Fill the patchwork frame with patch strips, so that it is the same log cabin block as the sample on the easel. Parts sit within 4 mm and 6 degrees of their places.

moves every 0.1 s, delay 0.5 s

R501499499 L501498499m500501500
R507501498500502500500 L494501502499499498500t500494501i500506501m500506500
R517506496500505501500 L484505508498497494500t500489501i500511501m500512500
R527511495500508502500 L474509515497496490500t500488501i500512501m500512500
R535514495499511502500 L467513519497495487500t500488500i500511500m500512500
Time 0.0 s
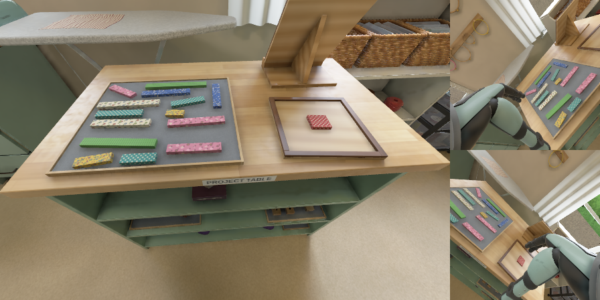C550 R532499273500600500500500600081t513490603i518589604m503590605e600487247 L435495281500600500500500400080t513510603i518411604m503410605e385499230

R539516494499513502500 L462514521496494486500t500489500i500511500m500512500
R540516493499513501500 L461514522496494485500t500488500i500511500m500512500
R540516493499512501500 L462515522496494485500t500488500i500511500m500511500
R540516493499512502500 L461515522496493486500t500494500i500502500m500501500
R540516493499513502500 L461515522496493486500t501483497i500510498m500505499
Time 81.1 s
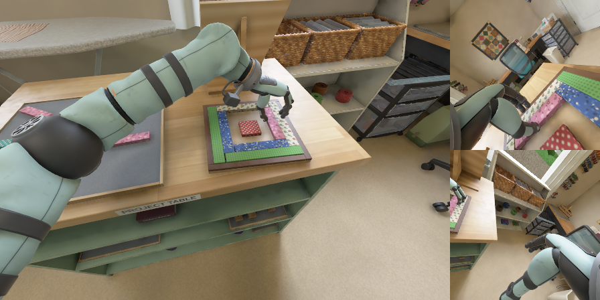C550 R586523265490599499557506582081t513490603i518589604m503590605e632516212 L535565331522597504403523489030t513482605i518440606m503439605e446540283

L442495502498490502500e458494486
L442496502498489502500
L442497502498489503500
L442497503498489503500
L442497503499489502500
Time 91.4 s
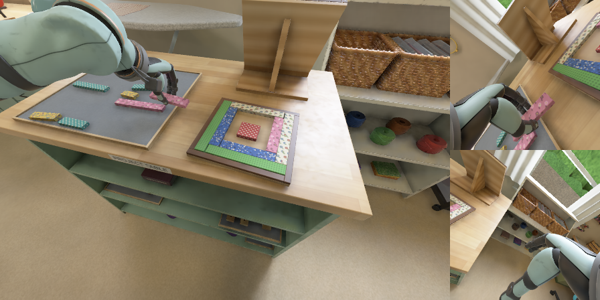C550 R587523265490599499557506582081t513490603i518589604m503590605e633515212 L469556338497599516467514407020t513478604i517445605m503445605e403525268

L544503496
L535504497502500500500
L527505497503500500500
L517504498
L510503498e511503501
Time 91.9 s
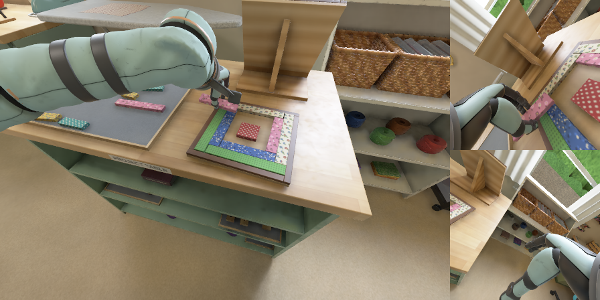C550 R587523265490599499557506582081t513490603i518589604m503590605e632516212 L503559337497598521465519408020t513478604i517445605m503445605e426525279

L504501499e505500500
L501499499
hold
hold
hold
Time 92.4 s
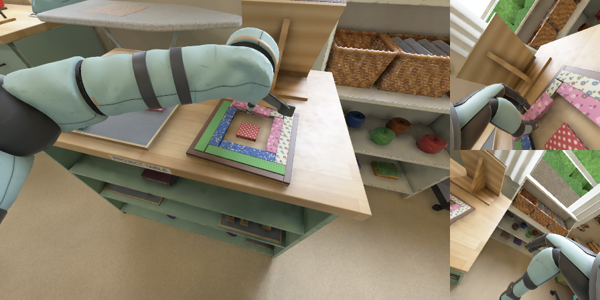C550 R586523265490599499557506582081t513490603i518589604m503590605e632516212 L521562336496597525465522409020t513478604i517445605m503445605e442527282

hold
hold
L497498499
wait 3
L500505498500501500500
L502510497
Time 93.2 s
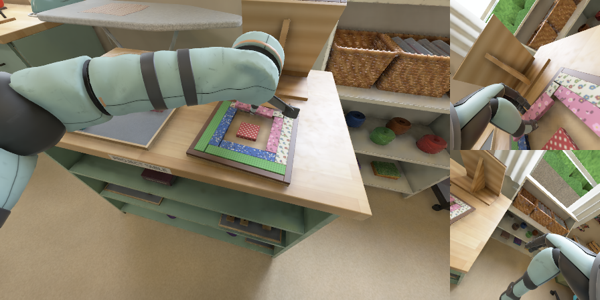C550 R586523265490599499557506582081t513490603i518589604m503590605e632515212 L523562336496597525464522409020t513478604i517445605m503445605e444526282

L502508497t500489497i500507498
L501503498500500498500t500492498i500505499m500502499
L499501499498500493500t500497500i500502500m500501500
L497501500496500489500t500501500i500499500m500499500
L497500501497500492500t501502500i500499500m500499500
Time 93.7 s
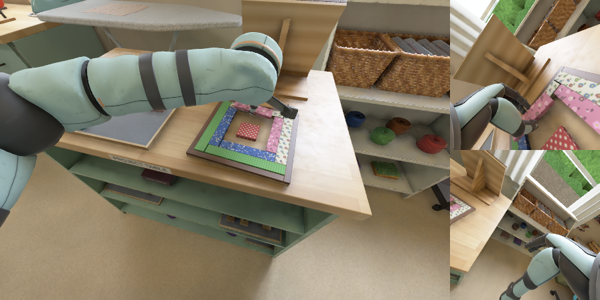C550 R586523265490599499557506582081t513490603i518589604m503590605e632516212 L522564336496597525464522409020t513478604i517445605m503445605e443527282

L499499501t501502500i500498500m500498500
L501499502t500502500i500497500m500497500
L501498503t500503500m500497500
Lt500502500i500497500
L499497499
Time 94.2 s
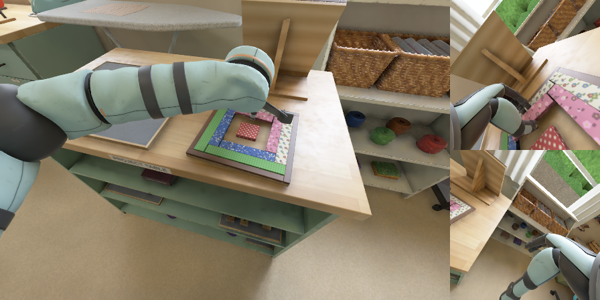C550 R586523265490599499557506582081t513490603i518589604m503590605e632515212 L523567335505597522466522409022t512479605i518445606m503444605e441530282

hold
L499498498
Lm500499500
hold
L499497499
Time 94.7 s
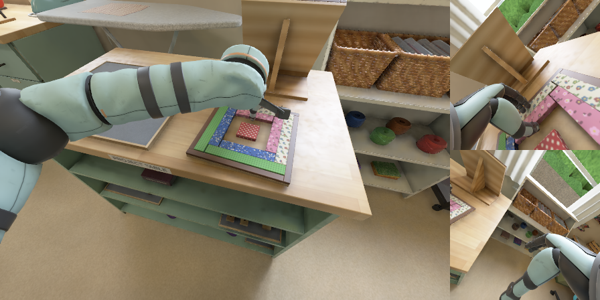C550 R586523265490599499557506582081t513490603i518589604m503590605e632516212 L524567337508597521466522409029t513482604i518441606m503440605e441531282

L499491499
L498484499
L491482502499499500500
L482483506499498500500
L470486512498497501500
L460489517497496501500
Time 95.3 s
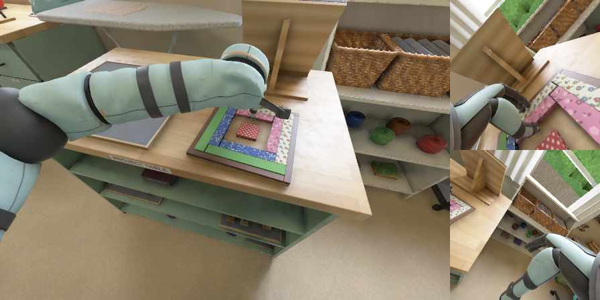C550 R586523265490599499557506582081t513490603i518589604m503590605e632515212 L524566337508597521466522409030t513482604i518440606m503439605e441531282

L454492519497495501500
L452495520497495501500e477498495
L452497520496495501500
L452498520496494501500
L452499520497494501500
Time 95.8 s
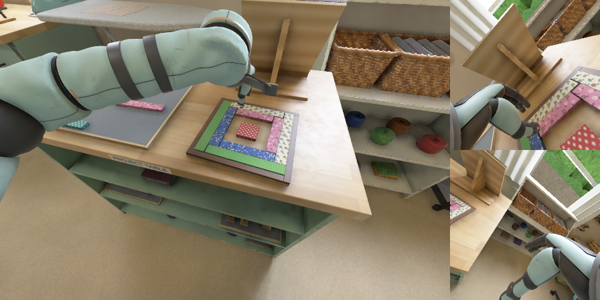C550 R586523265490599499557506582081t513490603i518589604m503590605e632516212 L514558341506598519469520407030t513482604i518440606m503439605e436527281

L452500520497495501500
L451501520496495501500
L451500520496494501500
L452500520497494501500
L453501519497495501500
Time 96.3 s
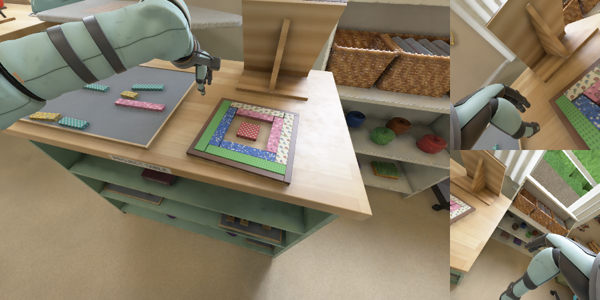C550 R587523265490599499557506582081t513490603i518589604m503590605e632516212 L488557353503599512479513403030t513482604i518440606m503439605e424526279

L456502517497495500500
L460502515498496500500
L468503512499496501500
L475503509499497501500
L483503506499498501500
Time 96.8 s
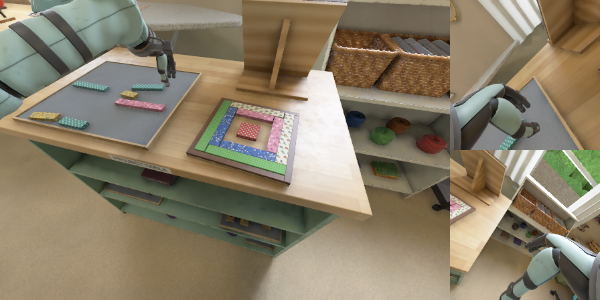C551 R587523265490599499557506582081t513490603i518589604m503590605e633516212 L461558365501600505488505401030t513482604i518440606m503439605e418528277

L490503502
L496501500500499500500
hold
L500499498
hold
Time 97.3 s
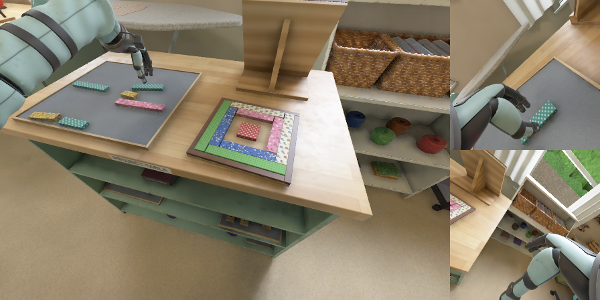C551 R587523265490599499557506582081t513490603i518589604m503590605e633516212 L443561372501600500495500400030t513482604i518440606m503439605e421530278

hold
hold
hold
hold
L500498497
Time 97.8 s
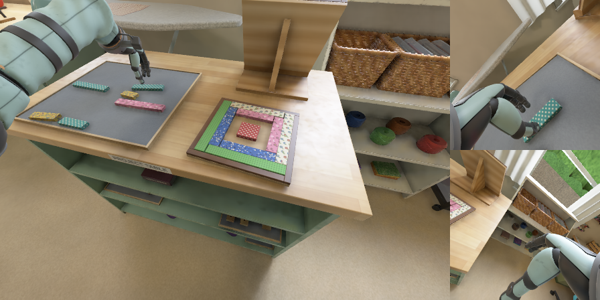C551 R587523265490599499557506582081t513490603i518589604m503590605e633516212 L441562373500600500496500400030t513482604i518440606m503439605e423530279

L501498496
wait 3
L499506498t500499500i500501500m501501500
L498514497
L498514497
L498510498t500497500i500504500m500502500
L500505498t500495500i500506500m500505500
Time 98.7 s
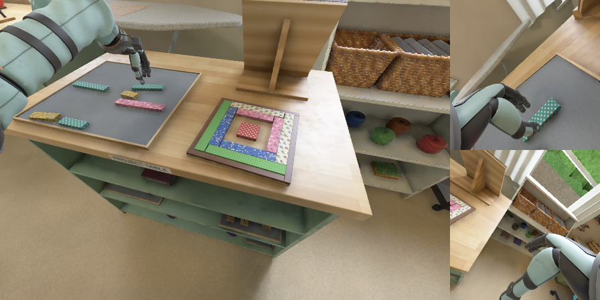C551 R587523265490599499557506582081t513490603i518589604m503590605e633516212 L441562373500600500496500400030t513482604i518440606m503439605e422530278

L500502497t500495500i500507500
Lt500495500i500507500m500505500
Lt500501500i500501499m500502500
Lt500496499i500505499m500501500
Lt501491498i500507498m500501499
